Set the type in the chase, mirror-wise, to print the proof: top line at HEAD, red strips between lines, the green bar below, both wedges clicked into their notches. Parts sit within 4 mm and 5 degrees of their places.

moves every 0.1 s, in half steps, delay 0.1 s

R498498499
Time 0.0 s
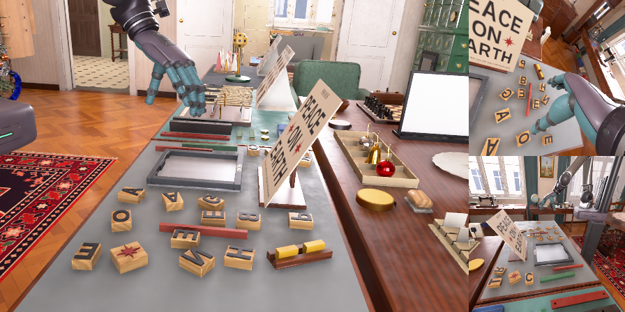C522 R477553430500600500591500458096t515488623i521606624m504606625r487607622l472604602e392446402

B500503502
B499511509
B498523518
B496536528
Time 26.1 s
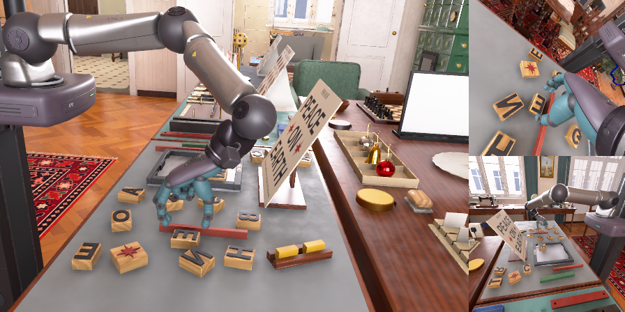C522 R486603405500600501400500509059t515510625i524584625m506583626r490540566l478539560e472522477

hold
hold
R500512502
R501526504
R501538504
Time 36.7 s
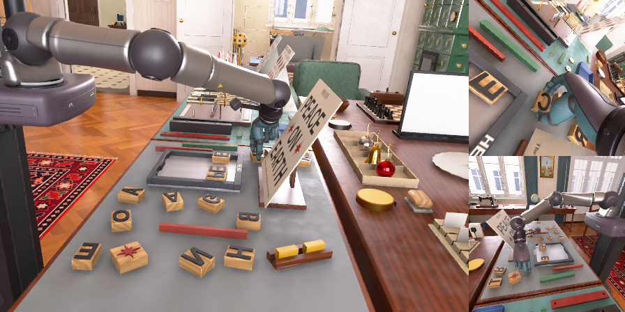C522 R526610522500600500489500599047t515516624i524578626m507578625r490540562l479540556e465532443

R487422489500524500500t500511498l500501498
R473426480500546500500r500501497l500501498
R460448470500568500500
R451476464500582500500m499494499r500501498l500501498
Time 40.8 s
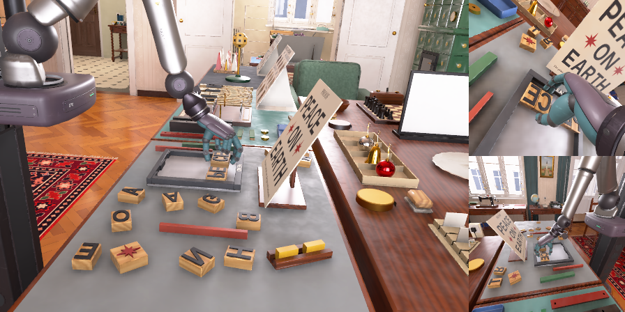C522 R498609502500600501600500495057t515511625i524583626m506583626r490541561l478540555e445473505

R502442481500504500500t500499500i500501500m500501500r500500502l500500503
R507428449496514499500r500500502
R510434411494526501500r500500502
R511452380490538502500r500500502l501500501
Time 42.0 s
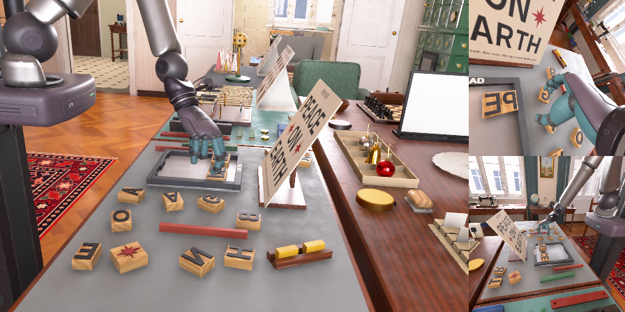C522 R488596456497600498570500429059t515510625i524584626m506584626r490540566l478539560e438469509

R403528420503572495500
R434542446501548496500
R465544471501526498500
R483532488
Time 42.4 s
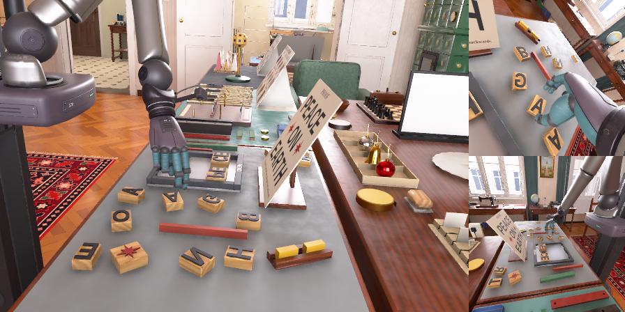C522 R474601444500600500540500408059t515510625i524584626m506584626r490540566l478539560e442475513

R493516496
hold
hold
hold
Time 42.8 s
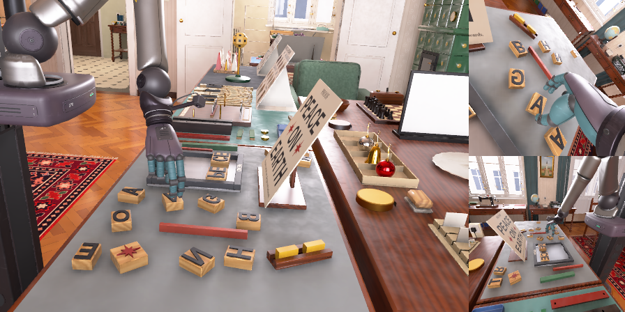C522 R473604443500600500537500407059t515510625i524584626m506584626r490540566l478539560e446477512

R500512500
R500526500
R500536500
R500538500t500505500i500496500m500495500
R498528500
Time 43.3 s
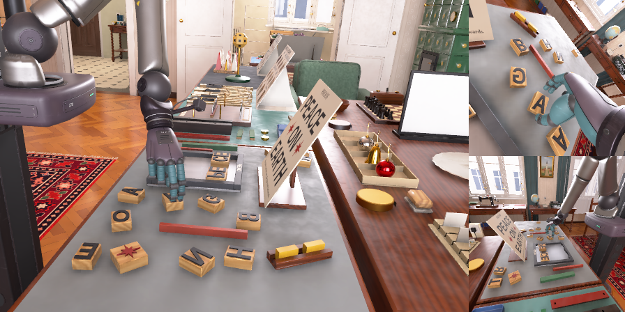C522 R473607444500600500537500407059t515510625i524584626m506584626r490540566l478539560e448479511

R498516500i500495500m500495500
R498506499t500504500i500495500m500495500
Rt500504500i500495500m500499500
Rt500502499i500499499m500499499
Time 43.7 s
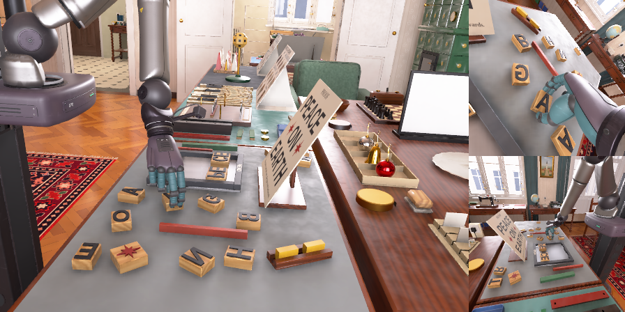C522 R474610444500600500537500407049t515514625i524579626m506578626r490540566l478539560e451482510

Rt500506499i499498499m500497499r500500498l501501498
Rt501511498i499496499m500494498r500500497l501500497
Ri499495500r500500497l501500497
R498488499t501512499i500494500m500493499r500500497l501500497
R498468499t500511499r500500497
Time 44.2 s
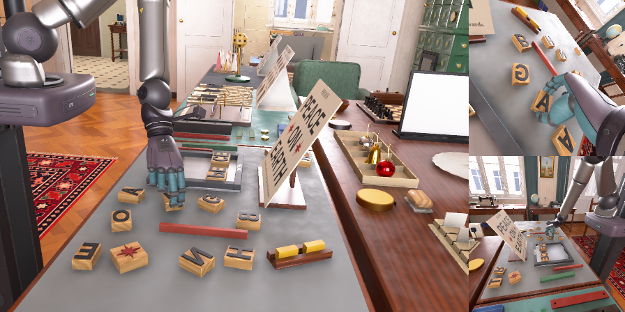C522 R474611444500600500537500407047t515516624i523578625m507577625r490540563l479539557e451482509

R504444509500492500500i500494499r500500497l500500498
R513422528500480500500r500500497l500500498
R528424557500458500500
R543448589498438500500r500501497l500501498
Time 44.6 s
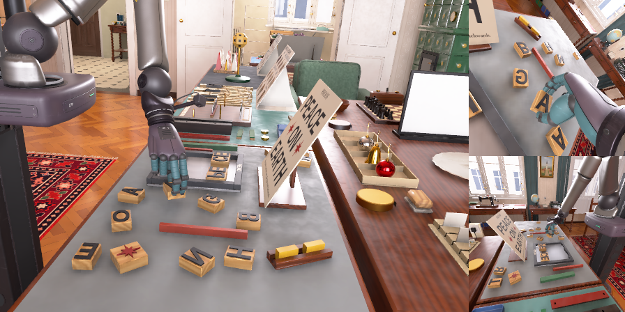C522 R475602446500600500542500409047t515515624i524577625m507577625r490540559l479539554e445477512

R554476611498422500500
R562492625500414500500
R565496629500410500500r500501499l500501499
R565496631501408498500
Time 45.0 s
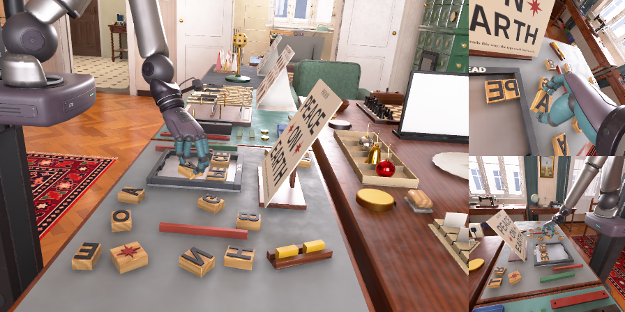C522 R483598463499600499575500434047t515515624i524577625m507577625r490541557l479540552e437468510

R565498629501410498500
R562498627501412498500r500501499l500501499
R554506611501424498500
R539518581502444500500
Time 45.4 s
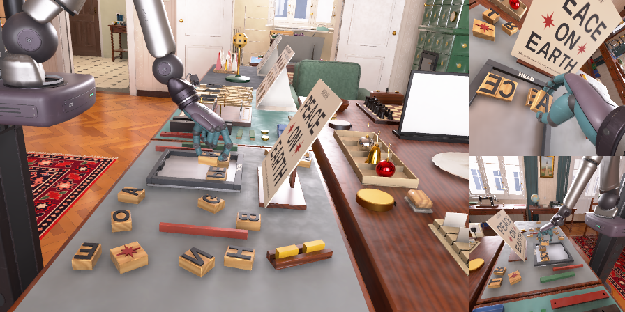C522 R493598483500600499597500477047t515515624i524577625m507577625r490542556l478542551e437464502

R523524548502466500500
hold
hold
R498502500502498500500
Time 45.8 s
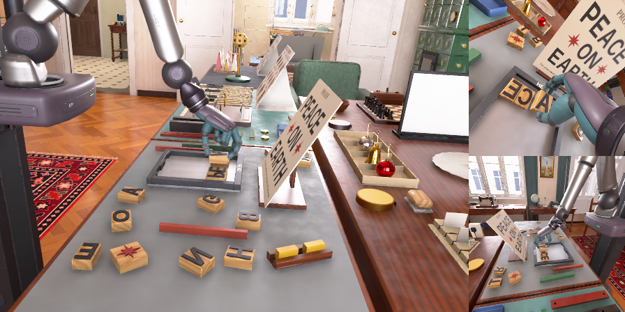C522 R498601492500600499600500496047t515515624i524577625m507577625r490542556l478542551e441466497

R498500499
hold
hold
R499500494510500500500
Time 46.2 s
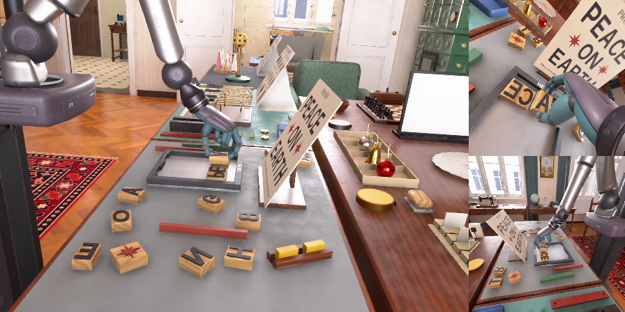C522 R498601492500600500600500497047t515515624i524577625m507577625r490542556l478542551e441466496

R498502492520502499500
R499502488529502499500
R499504488531502499500
R498510492
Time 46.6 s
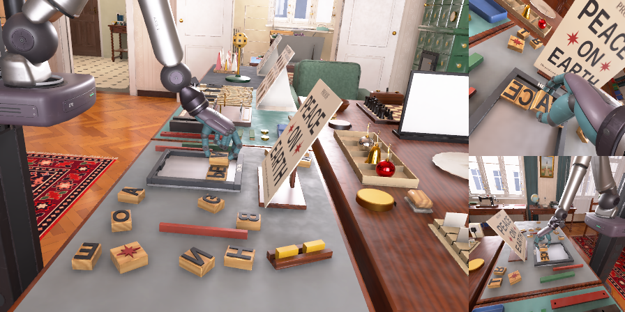C522 R498601491500600510600500496047t515515624i524577625m507577625r490542556l478542551e443466487

R499516496
R498516499
hold
R498508499
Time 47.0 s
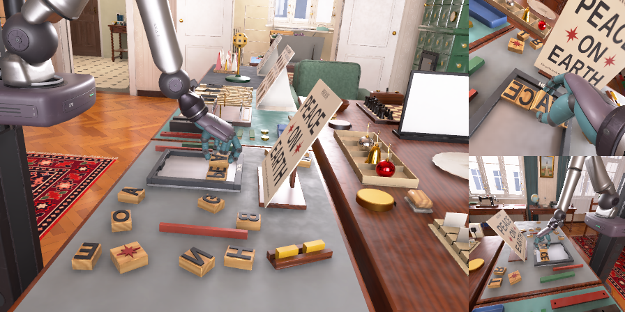C522 R498604491501599517600500496047t515515624i524577625m507577625r490542556l478542551e446468478

R498508500494500499500
R499512502488500501500
R499512504480500501500
R499514506476500502500
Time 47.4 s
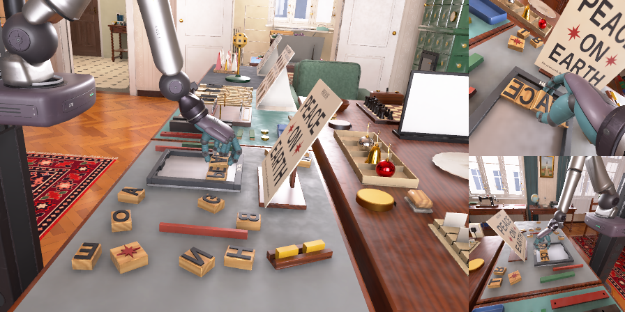C522 R498605491500599513600500496047t515515624i524577625m507577625r490542556l478542551e447470480

R499512506473500500500
R499512504t501512499m499494499r499501500
R499508502t501509499i499496500m499496499
R498506500496500499500t500503500i500499500m500499500r500501500
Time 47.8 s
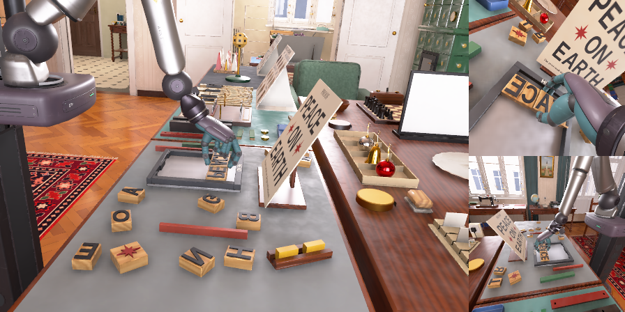C522 R498608492500600501600500496047t515515624i524577625m506577625r490542556l478542551e447471495

Rt500499500i500501500m501501500r501499500
R498502500t500497500i500503500m501503500
Rt500496500i500504500m500504500
hold
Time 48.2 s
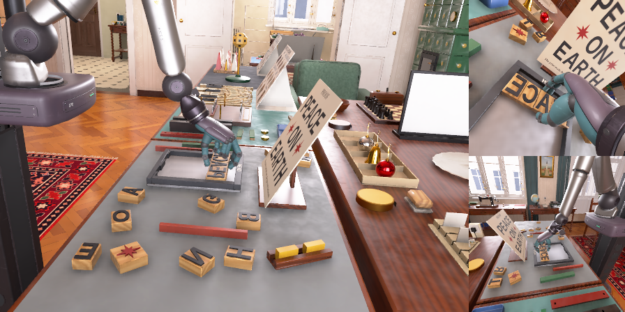C522 R498608492500600500600500496052t515513624i524579625m507579625r491542556l478542551e447472497

Ri500502500m500503500r500499502l500499501
Rm500502500r499499506l501498505
Ri500501500r499499505l500499504
R497486497t500501500l501498504
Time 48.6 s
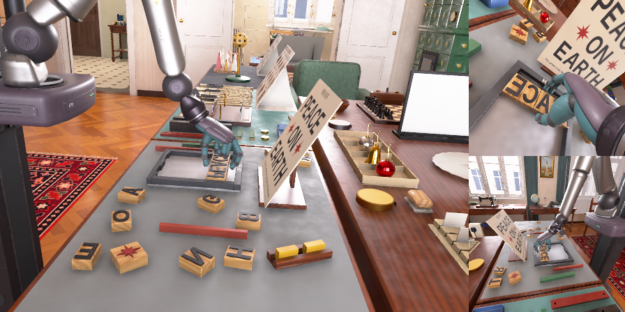C522 R498609492500600500600500496057t515510625i524582625m507583625r490540560l478540554e447472497

R497460497r500500502l501498503
R496440474500514500500t500512500i500488500m499488500r500500505l501499504
R496432437500536500500
R492446395500562500500t500511500i500488500m500487500
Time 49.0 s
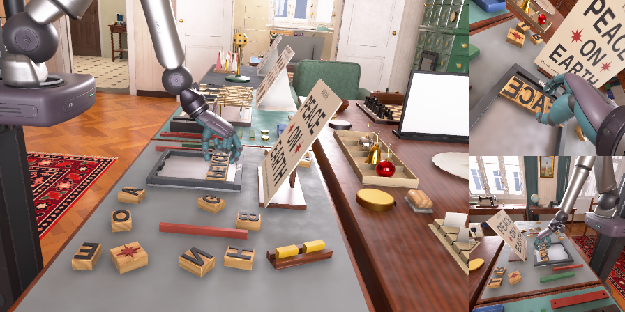C522 R498603490500600500600500493045t515517625i524576626m506576626r490540565l479538558e444469497

R491466363500582500500t500509500m500494500
R490484344500594500500t500503500i500495500m500495500
R491494336500598500500t500504500
R490496334500600500500t500503499i499497499m500497499r500500499
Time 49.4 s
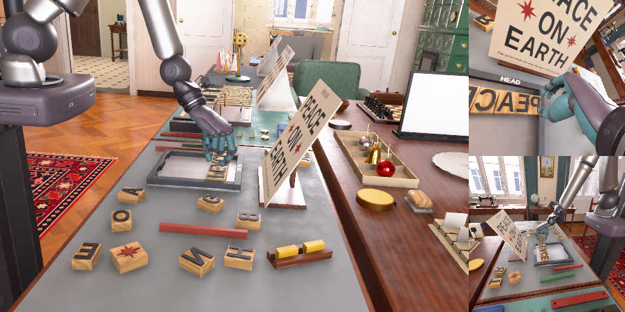C522 R497598470500600500588500452026t515526625i524567626m506567626r490540566l479539559e439466501

R488498332500600498500t500501500i500499500m500499500r500499500
R490496332498600499500t500501500r500499500
R490496334498600499500r500500501e567628569
R493498335498598499500r500501500e576644546
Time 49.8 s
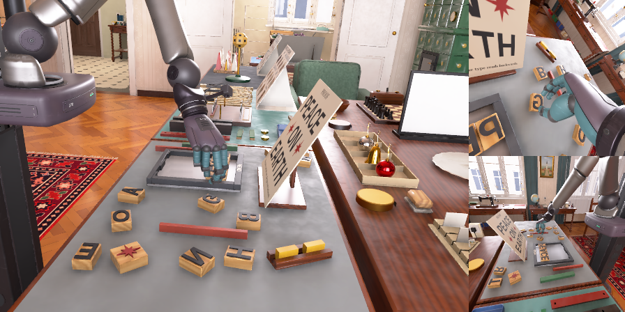C522 R495598443500600501550501413023t515528625i524565625m506565626r490540566l479539559e445477511

R491500336498598500500
R490514361498582500500
R492534405498556500500
R495542450498530500500
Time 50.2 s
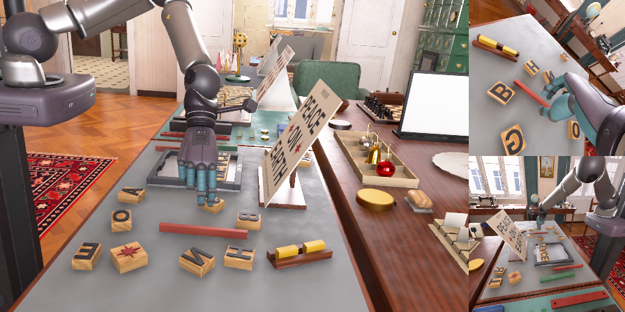C522 R494599419500600501501501400022t515528625i524565626m506565626r490540566l479539559e458498515

R495534479
R498516492
hold
hold
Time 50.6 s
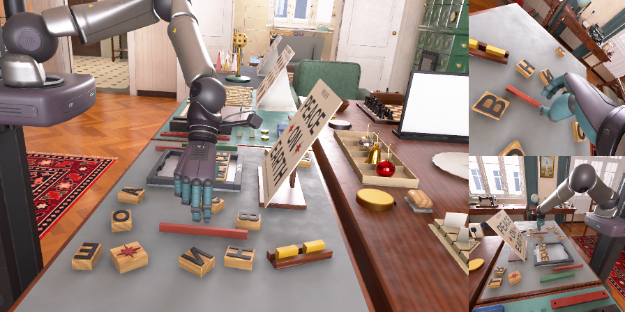C522 R494604415500600500493500400022t515528625i524565626m506565626r490540566l479539559e462507513

hold
R498516500
R498532500
R498544500
R500546500t500505500i500494500m500494500
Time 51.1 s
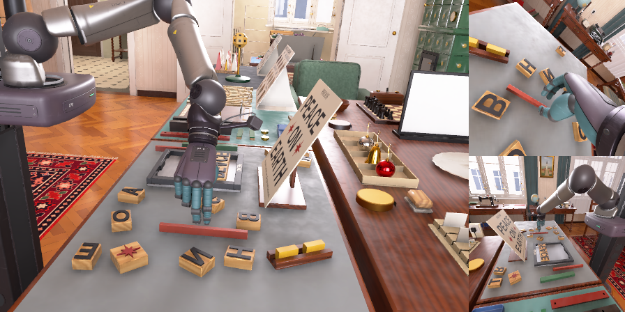C522 R494606415500600500493500400022t515528625i524565626m506565626r490540566l479539559e463509513

R498532499
R498520499t500505500i500494500m500494500
R498508499t499505500i500495500m500495500
Rt499505500
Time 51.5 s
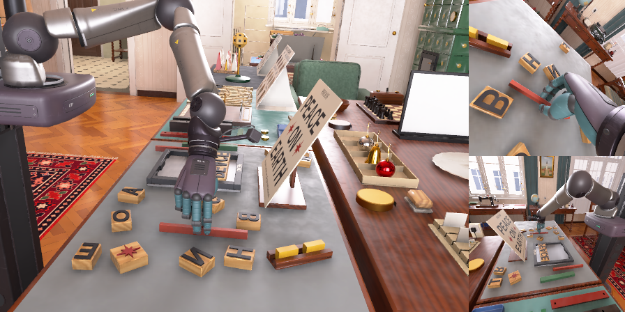C522 R494611415500600500493500400013t516532625i524560626m506560626r490540566l479539559e464512512

Rt500504499i499497499m500498499
Rt501508497i499496498m500496498r500500498l500501498
Rt501509496i499496498m500496497r500500497l501500497
Rt501509497m500496498r500500497l501500497
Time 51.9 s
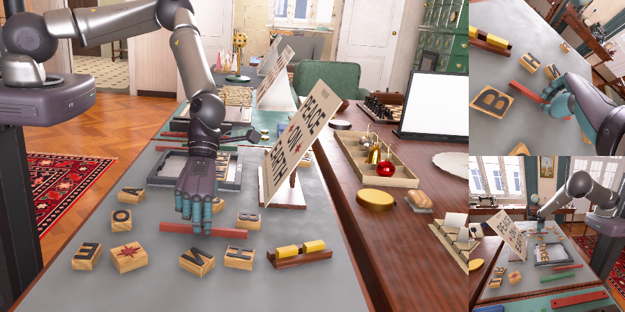C522 R494612415500600500493500400007t515535625i524557625m506557626r490540566l479539559e464513512

R498486499t501510497i499495498m500495498r500500497l501500498
R498466499i499494498r500500497l500500498
R496438509500492500500r500500497l500500498
R494414528500482500500r500500497l500500498
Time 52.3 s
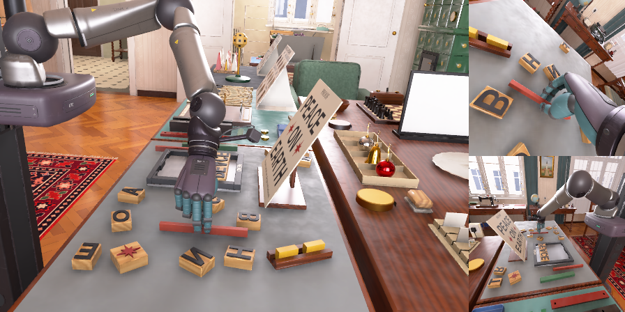C522 R494611415500600500493500400006t515536624i524557625m507557625r490540562l479539555e464512512

R489416560500464500500
R483442596500442500500r500501497l500501498
R478472626500426500500
R475492641502416500500
